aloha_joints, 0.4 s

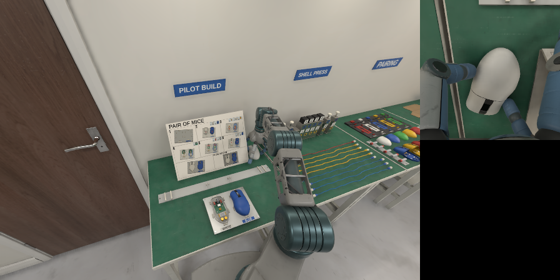R joints 50 -38 62 44 0 73 -66, 693 -229 19, 0 0 -100, 57 82 0, 64, tips 0 -41 157, 120 0 141, 0 43 157, -117 0 144. Torso joints 526. Base. Camera 24 150 708, 76 -11 -64, -15 -99 0
[0.865, -0.670, 1.087, 0.771, -0.007, 1.279, -1.153, 0.40, 0.000, -0.041, 0.157, 0.120, 0.000, 0.141, 0.000, 0.043, 0.157, -0.117, 0.000, 0.144, 0.526, 0.000, 0.000, 0.000]

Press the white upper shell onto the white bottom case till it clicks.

[0.870, -0.674, 1.085, 0.775, -0.007, 1.277, -1.155, 0.39, 0.000, -0.041, 0.157, 0.120, 0.000, 0.142, 0.000, 0.043, 0.157, -0.116, 0.000, 0.145, 0.526, 0.000, 0.000, 0.000]
